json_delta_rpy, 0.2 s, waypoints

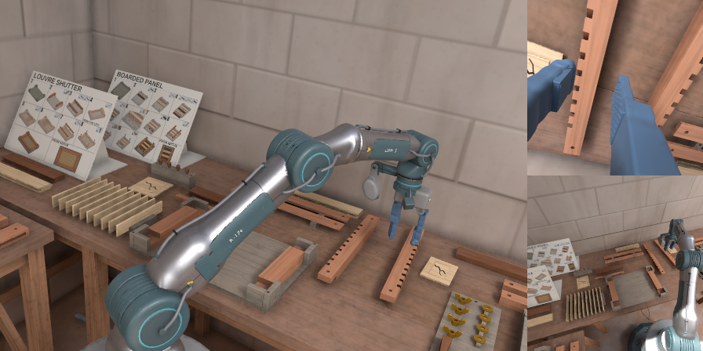R 533 -490 104, 0 1 -100, 29 96 1, 43. Base. Camera -662 -289 761, 90 13 -42, 18 -98 10

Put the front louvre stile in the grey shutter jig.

{"arm": {"position": {"x": 11.6, "y": -23.3, "z": -26.1}, "rotation": {"roll": -0.8, "pitch": -0.2, "yaw": 0.3}}, "base": {"forward": 0.0, "left": -0.1, "turn_left": 0.0}}
